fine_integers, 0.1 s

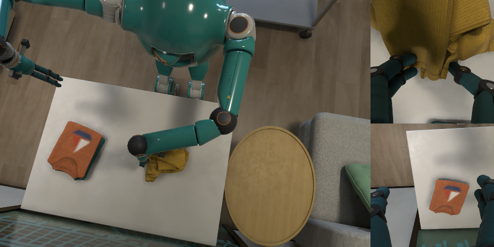R 357 -442 303, 0 0 -100, 0 100 0, 126, tips 0 -75 146, 12 74 147, -12 74 147. L 531 -44 53, 0 1 -100, 99 -17 0, 45, tips 0 32 146, 12 -30 147, -12 -30 147. Base. Camera 615 136 1179, -20 -4 -98, -17 99 -1
35684,-44201,30307,17,31412,-5,12610,0,-7488,14559,1151,7362,14674,-1151,7363,14674,53137,-4399,5264,-23948,-20192,-170,4521,0,3194,14588,1152,-3037,14678,-1151,-3037,14678,0,0,0

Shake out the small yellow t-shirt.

35679,-44201,30303,19,31416,-5,12610,0,-7487,14559,1151,7360,14675,-1151,7360,14675,53078,-4412,5001,-23951,-20203,-163,4548,0,3185,14592,1151,-3053,14692,-1152,-3053,14692,-3,14,1
